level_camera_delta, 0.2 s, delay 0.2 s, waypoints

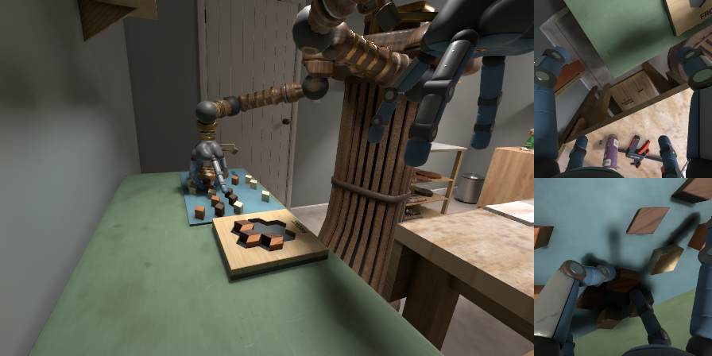R -223 331 946, 0 100 -1, -82 0 -58, 38, tips 0 -29 179, 145 0 159, 0 29 179, -146 0 158. L 246 43 315, 0 100 0, -59 0 81, 195, tips 0 110 179, 110 0 179, 0 -110 179, -110 0 179. Base. Camera 377, 1 30 95, 100 -4 0

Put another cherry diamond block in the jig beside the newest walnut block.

R500499499500500501498t500502500i502500498m500498500r500500500 L500500500500500500500 B500500500
